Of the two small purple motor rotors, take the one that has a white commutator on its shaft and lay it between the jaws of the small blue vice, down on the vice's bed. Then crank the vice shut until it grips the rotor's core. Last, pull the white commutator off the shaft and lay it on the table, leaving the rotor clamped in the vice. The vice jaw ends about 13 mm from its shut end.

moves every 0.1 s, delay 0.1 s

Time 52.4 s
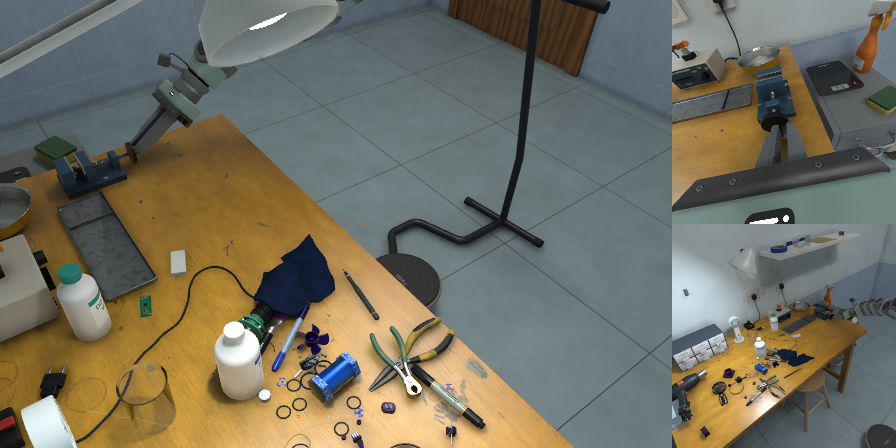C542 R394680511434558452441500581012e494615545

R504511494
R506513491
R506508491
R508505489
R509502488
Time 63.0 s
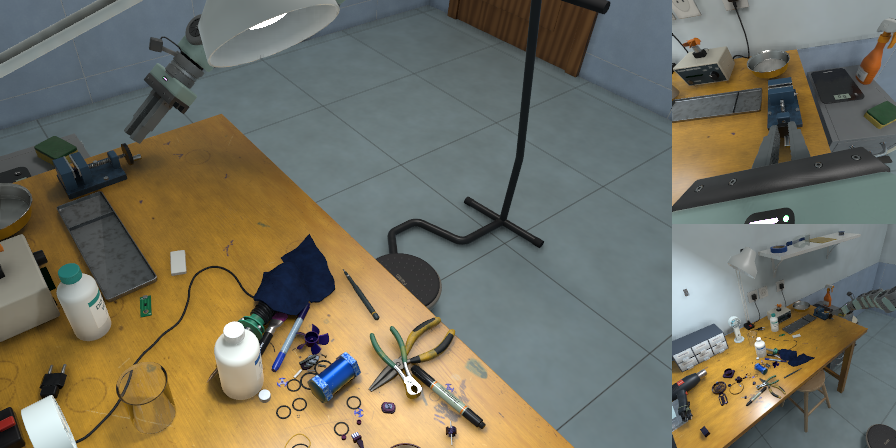C542 R393670508439565455434489574017e490602535

R485496503515489499500e478496498
R486496501515488498500
R485495501515488499500
R486496502514488499500
R486496502514488498500
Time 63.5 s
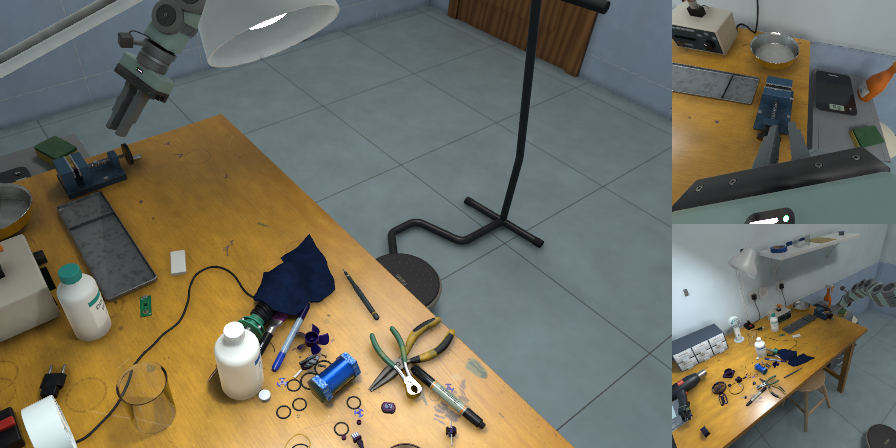C542 R385668509449577462420473553017e478600533

R485496502514487497500e470498494
R485496501513486497500e469499495
R487498500512486497500
R487499498511486497500
R489502495511485496500
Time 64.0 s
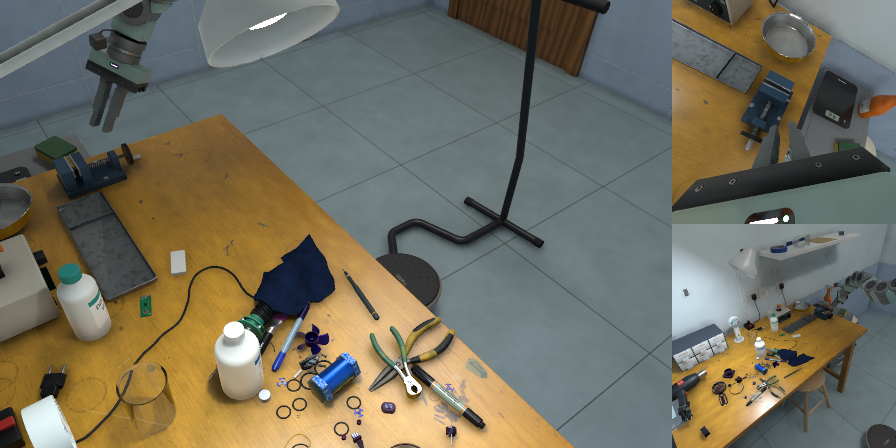C542 R378667509461587471409467525017e462601531

R489502494511485496500
R490502494510484495500
R490502494509484495500
R489503493508484495500
R491503492508484495500
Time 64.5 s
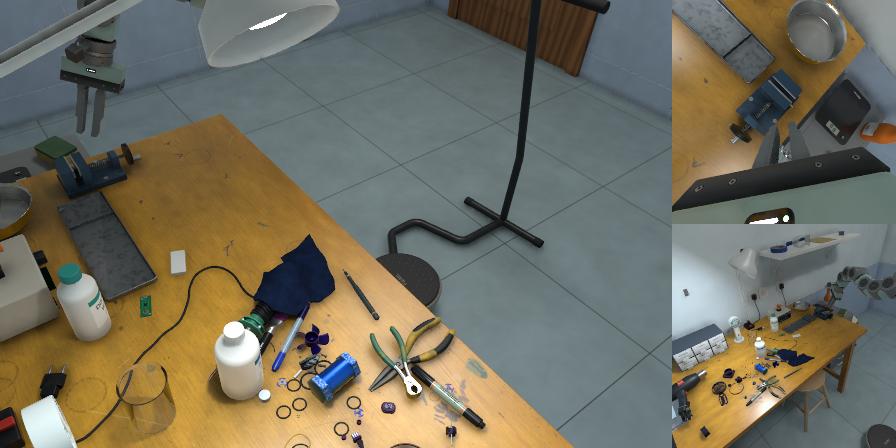C542 R373668506474594478404472495017e448602530

R489502492507483495500
R491503493507483494500
R490502493506483494500
R490503492506483494500
R489503493505483494500
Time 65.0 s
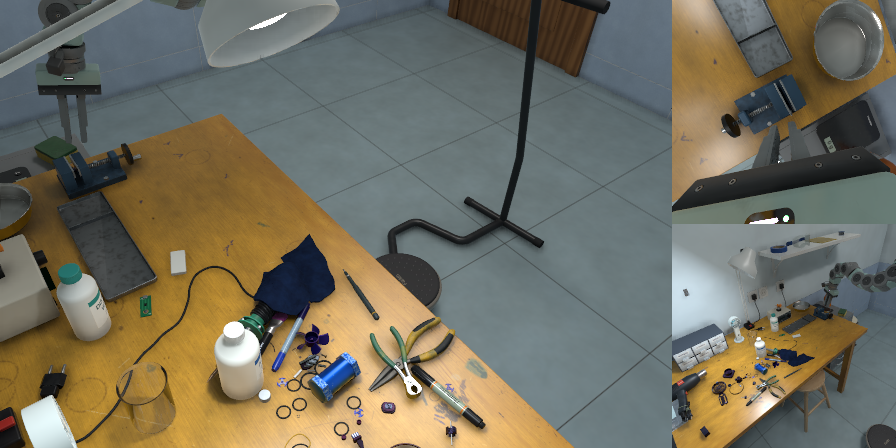C542 R368670502489598485409484463017e430599529

R490502492505483494500
R492503492504483493500
R491505493504484493500
R493516495502488495500
R497525496501493497500
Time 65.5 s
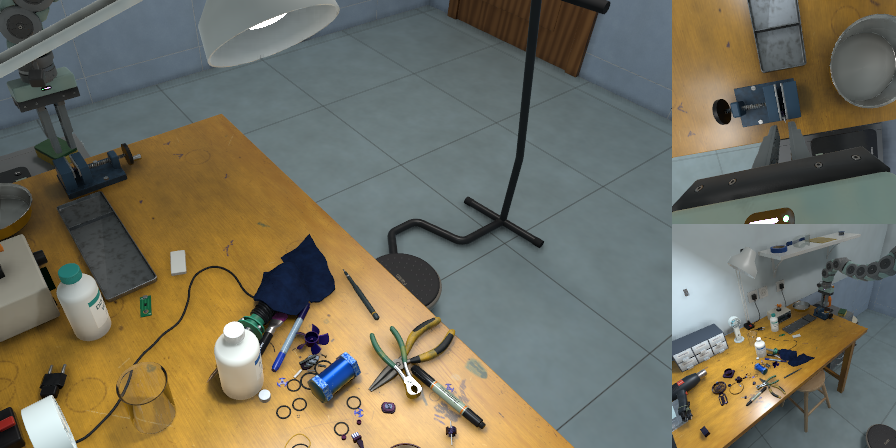C542 R362674498505600493424499435017e407591528

R501528498
R502523498
R503513496
R502504495
hold
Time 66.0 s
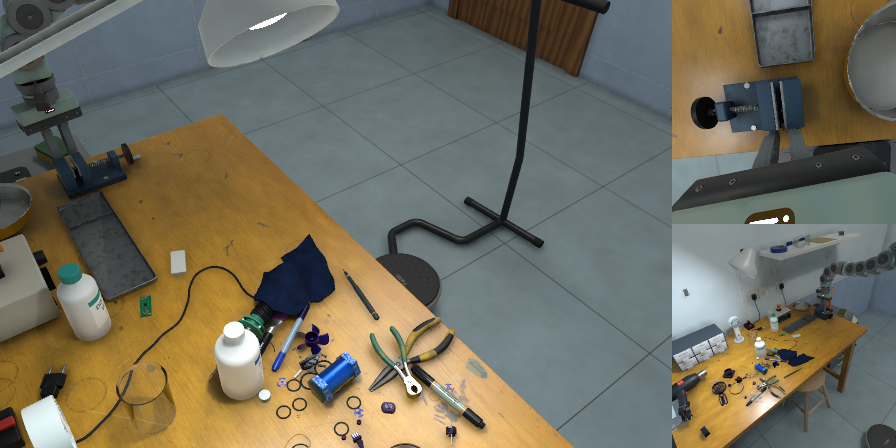C542 R363683498506600494426501433017e403592529

hold
R503501495499500500483
hold
hold
hold
hold
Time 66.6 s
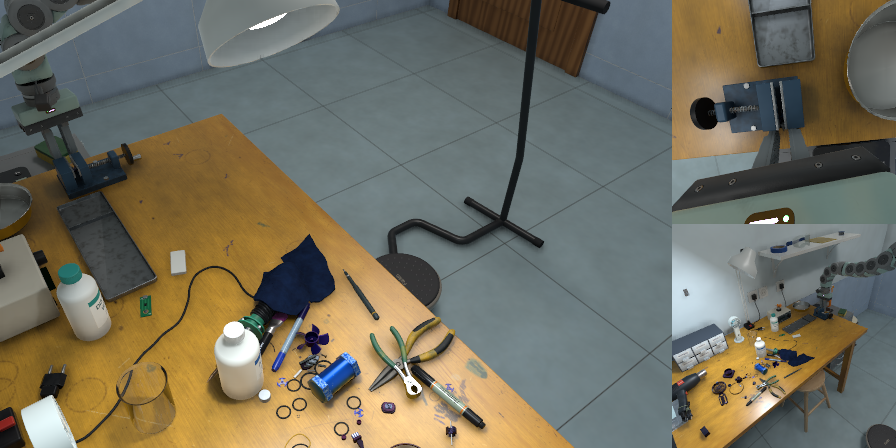C542 R362683497505600494425500434013e403592529

hold
hold
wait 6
R504500496
R503500499
R502500503
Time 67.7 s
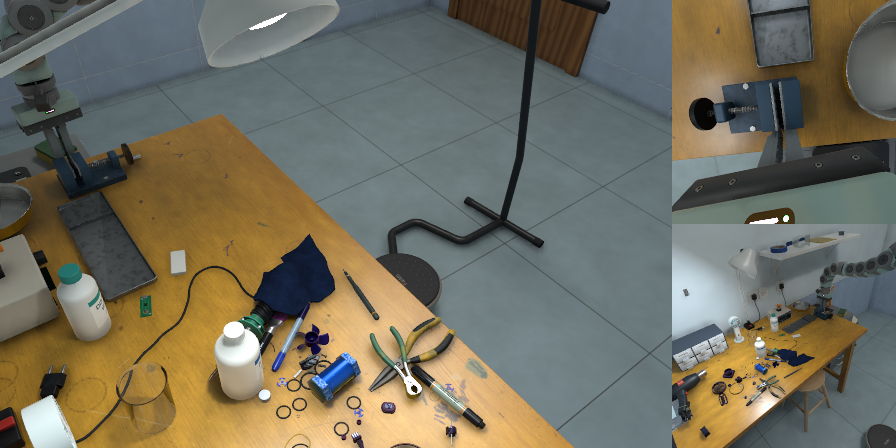C542 R363683497505600494425500434007e404593529

R501500507
R500500511
R499500514
R497500517
R494500520
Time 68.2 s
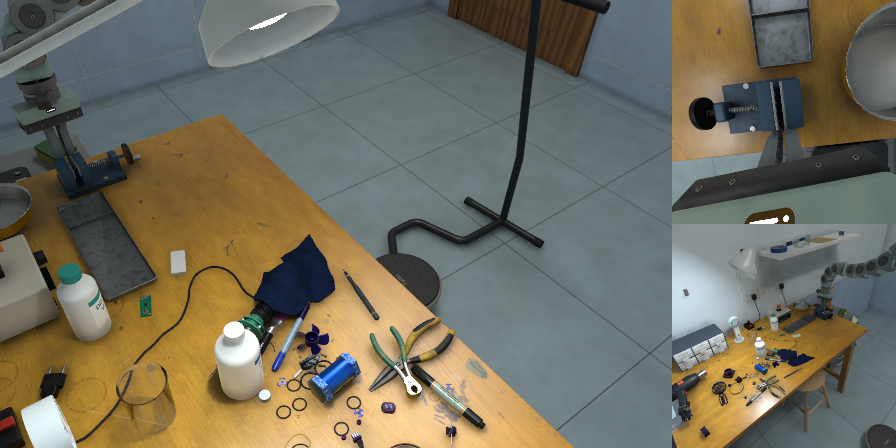C542 R363683497506599491425498433007e404594531

R493500523
R492500523
hold
hold
R498501512
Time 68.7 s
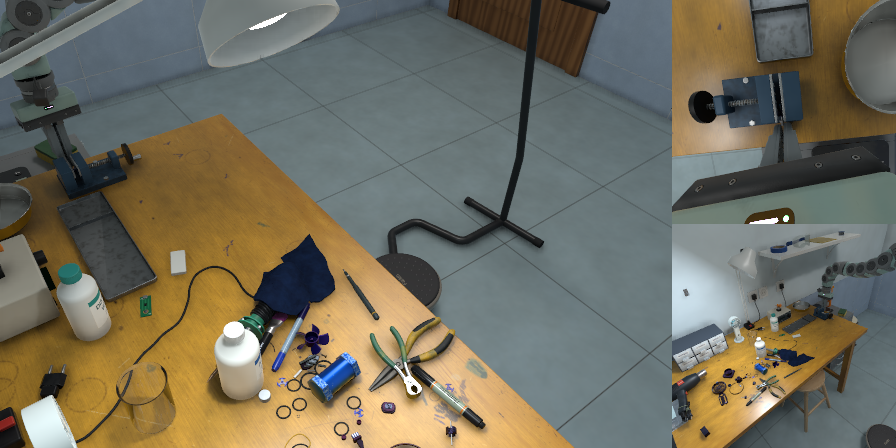C542 R361683499507599490425498433003e402593533

R499501508
R500501504
R501501501
hold
R501501501
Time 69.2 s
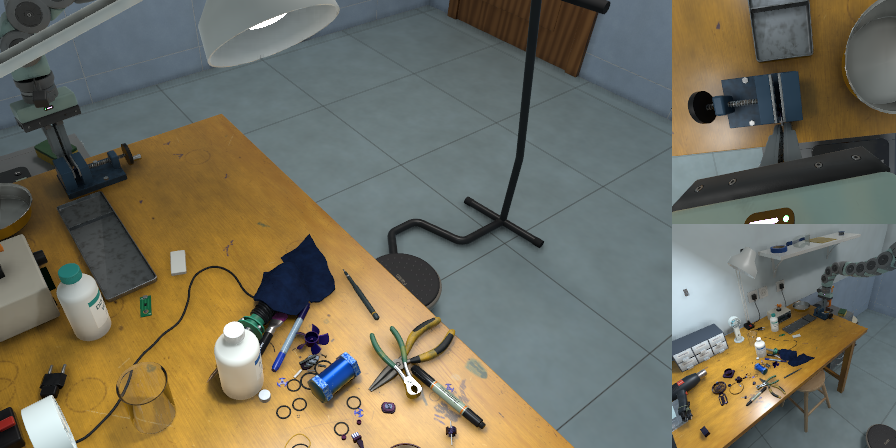C542 R361683499506600492425499434003e402593531

hold
hold
R501501501500499500512
hold
hold
hold
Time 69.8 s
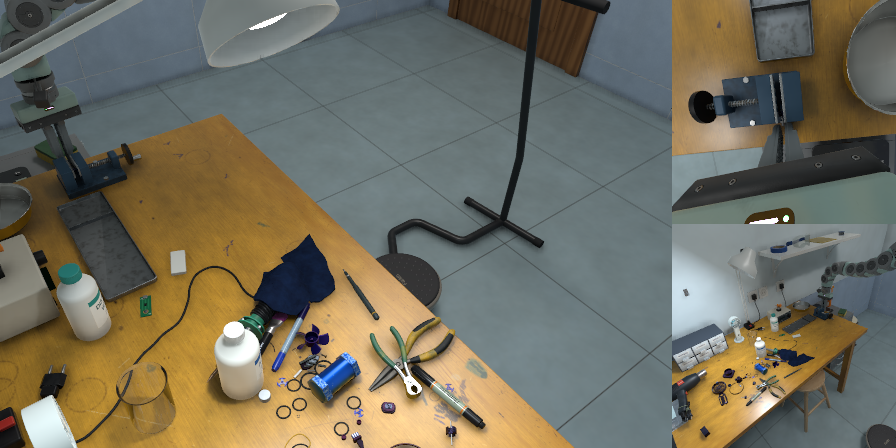C542 R362683499506600493426500433011e403593531

hold
hold
R500500499500498500500
R501500497500494500500
R501499495500492500500
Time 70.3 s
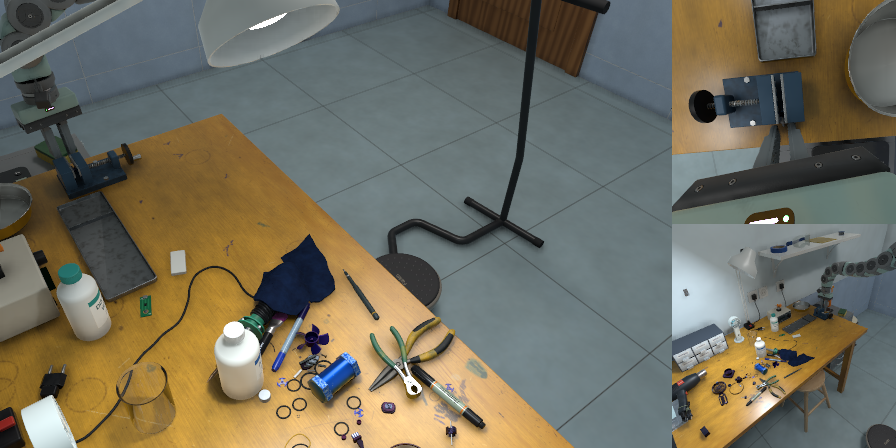C542 R362683499506600493427500431015e402593531

R501500495500491500500
R502500496500493500500
R503500497
R504500497
hold
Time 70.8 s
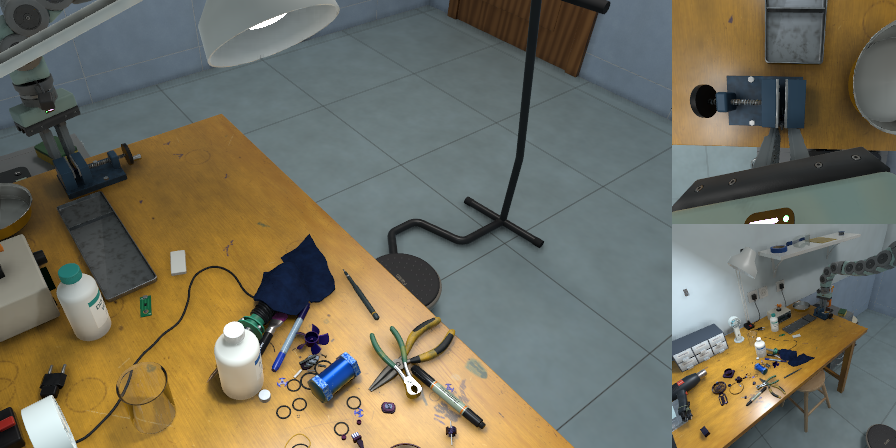C542 R362683498506600494435500424015e401591529

hold
R503500497500500499484
hold
hold
hold
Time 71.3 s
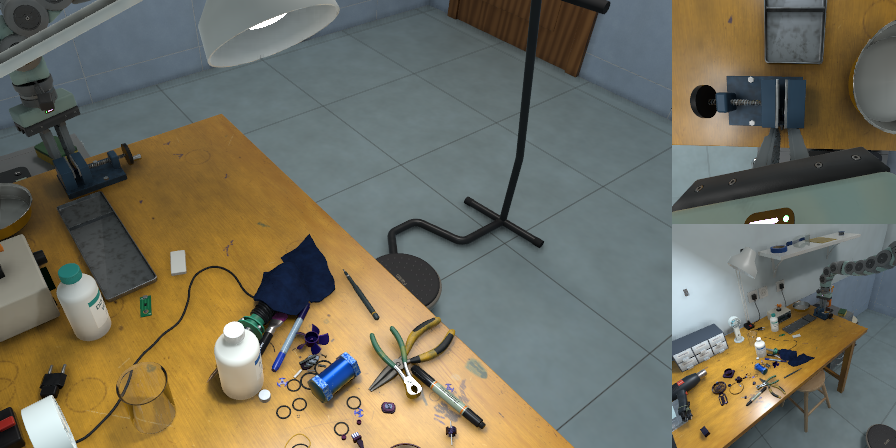C542 R362683498507600494435500424015e401591529

hold
hold
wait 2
R502500499
R502500503
R501500507
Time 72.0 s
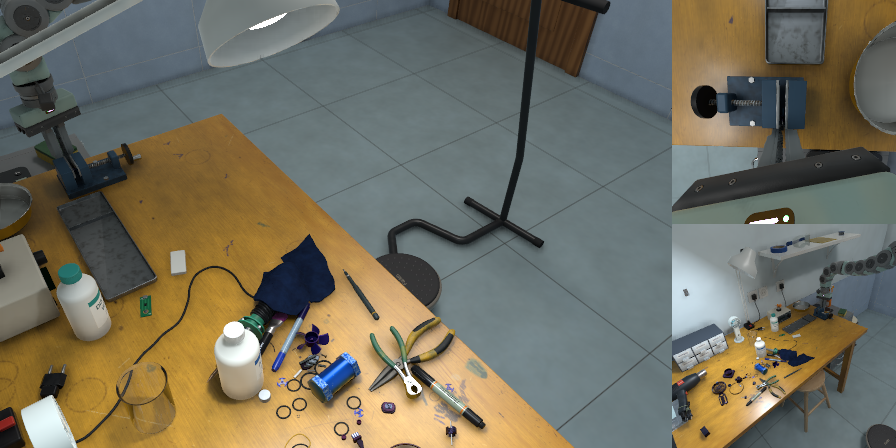C542 R362683497507600495435500424007e401591529

R501500511
R500500515
R498500518
R496500520
R494500523
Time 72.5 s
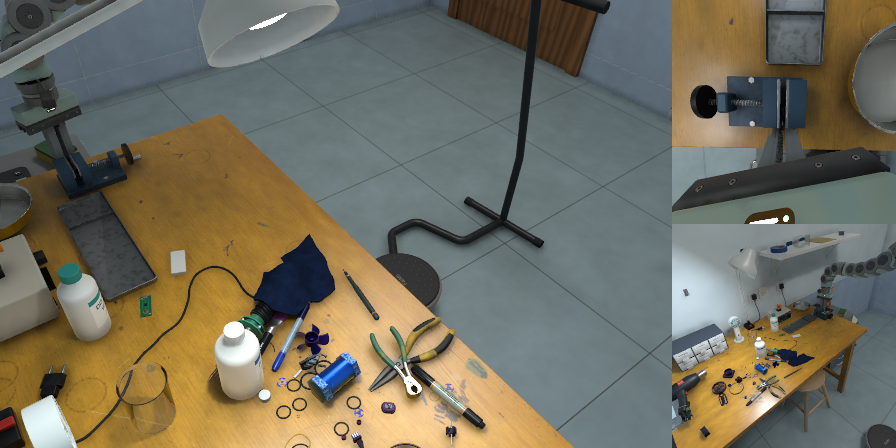C542 R362683497507599491435497424007e402593531

R493500525
hold
hold
hold
hold
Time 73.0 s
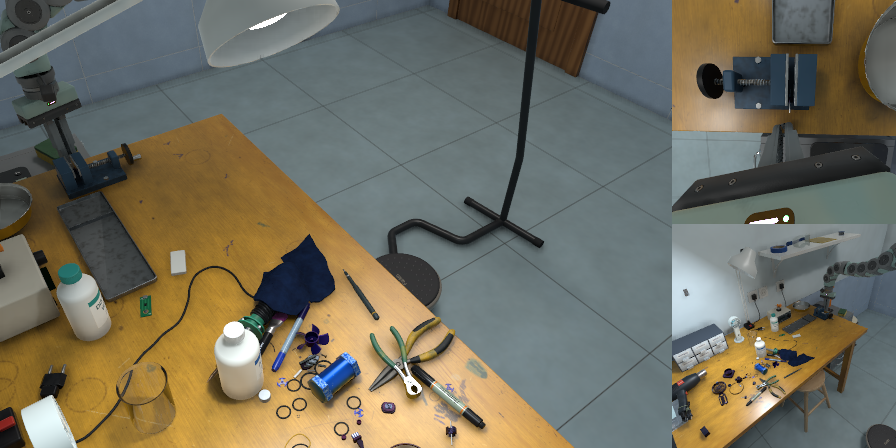C542 R360683504507600494435500424006e401593533

R501504498502500502500
R503508494503500505500
R505510493504500505500
R504509495503500504500
R500504497502500503500
